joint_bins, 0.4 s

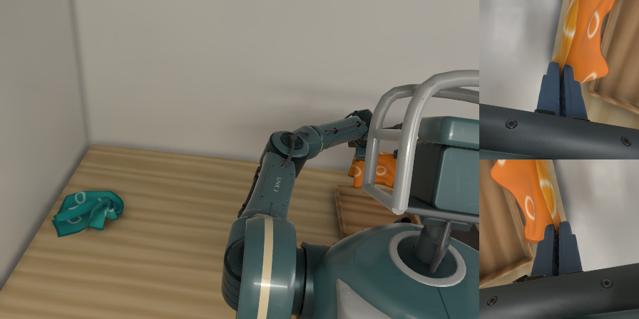R joints 97 36 -102 73 -93 42 -54, 695 -182 980, 62 28 -73, 77 -3 64, 3. L joints 95 -6 -103 43 82 -47 -40, 698 -88 976, 61 -28 -75, -77 2 -64, 3. Torso joints 362. Base. Camera -428 264 1675, 82 0 -57, 6 -99 8

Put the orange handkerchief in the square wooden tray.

119 127 126 125 122 117 126 0 118 125 125 123 120 137 132 0 128 128 128 128
